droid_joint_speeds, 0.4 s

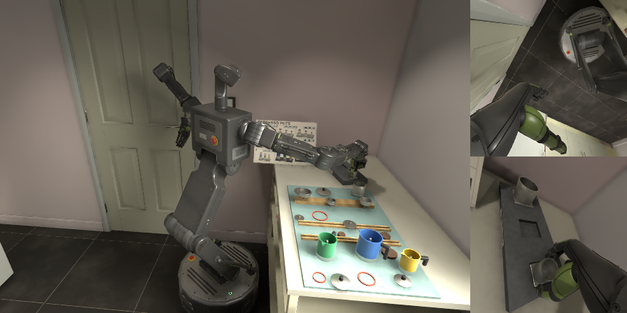R joints 61 57 -58 56 87 -52 -23, 600 -480 57, 1 1 -100, 98 22 1, 56, tips 15 12 124, 24 82 125, 6 82 125, -10 40 64, -21 39 56. L joints 16 134 -60 138 116 -71 31, 26 379 162, -88 -37 -30, -21 -25 94, 96, tips 15 12 123, 21 -106 124, 4 -106 125, -13 -107 122, -28 -104 102. Torso joints 455. Base. Camera -862 -973 785, 65 64 -42, 71 -71 2

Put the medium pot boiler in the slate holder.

[0.11, 0.07, 0.03, 0.11, -0.04, -0.15, 0.08, 0.24, 0.000, -0.018, 0.000, 0.000, 0.019, 0.000, 0.000, 0.019, 0.000, 0.000, 0.000, 0.004, -0.001, 0.000, 0.007, 0.00, 0.00, 0.00, 0.00, 0.00, 0.00, 0.00, 0.00, 0.000, 0.000, 0.000, 0.000, 0.000, 0.000, 0.000, 0.000, 0.000, 0.000, 0.000, 0.000, 0.000, 0.000, 0.000, 0.000, 0.000, 0.000, 0.000]
